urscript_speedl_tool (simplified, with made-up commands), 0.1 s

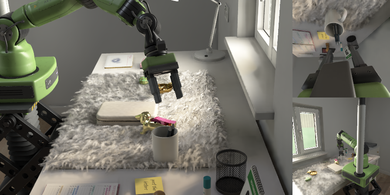R 41 494 1175, 22 83 -51, 92 0 39, 58. Camera 697, -2 39 92, 100 5 0

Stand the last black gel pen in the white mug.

speedl(in_tool([-0.016, -0.001, -0.033, 0.01, 0.11, 0.00]), a=5)
rq_move(5)
